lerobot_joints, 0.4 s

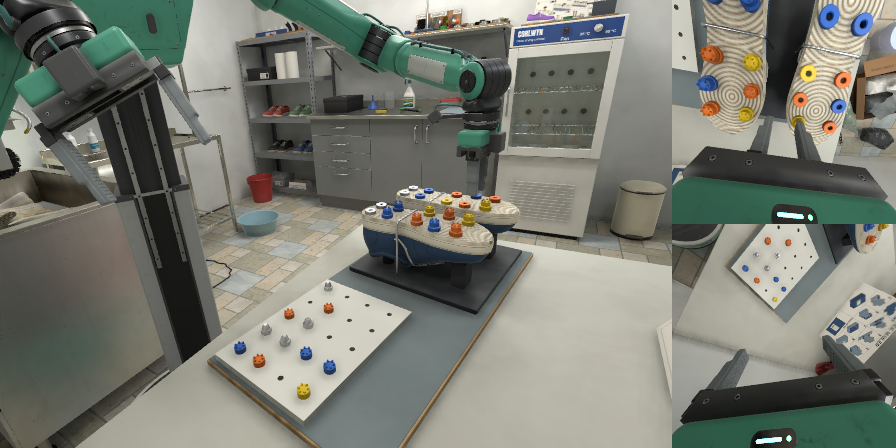R joints 24 5 -35 116 24 -102 60, 517 13 366, 31 36 -88, 14 90 42, 110. L joints -2 63 -11 90 62 -78 26, 449 596 204, 1 0 -100, -37 93 0, 32. Torso joints 902. Base. Camera 952 9 439, -82 42 -38, 48 88 -7
{"right_j1.pos": 23.8, "right_j2.pos": 5.3, "right_j3.pos": -35.5, "right_j4.pos": 116.1, "right_j5.pos": 24.5, "right_j6.pos": -102.2, "right_j7.pos": 60.3, "right_grip.pos": 100, "left_j1.pos": -1.8, "left_j2.pos": 63.0, "left_j3.pos": -10.6, "left_j4.pos": 89.8, "left_j5.pos": 62.2, "left_j6.pos": -78.2, "left_j7.pos": 26.1, "left_grip.pos": 29, "t1.pos": 901.7, "forward.pos": 0.0, "left.pos": 0.0, "turn_left.pos": 0.0}

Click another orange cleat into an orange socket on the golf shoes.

{"right_j1.pos": 23.8, "right_j2.pos": 5.3, "right_j3.pos": -35.5, "right_j4.pos": 116.0, "right_j5.pos": 24.4, "right_j6.pos": -102.2, "right_j7.pos": 60.3, "right_grip.pos": 100, "left_j1.pos": -1.2, "left_j2.pos": 59.1, "left_j3.pos": -14.5, "left_j4.pos": 101.7, "left_j5.pos": 56.2, "left_j6.pos": -82.5, "left_j7.pos": 39.0, "left_grip.pos": 29, "t1.pos": 901.7, "forward.pos": 0.0, "left.pos": 0.0, "turn_left.pos": 0.0}
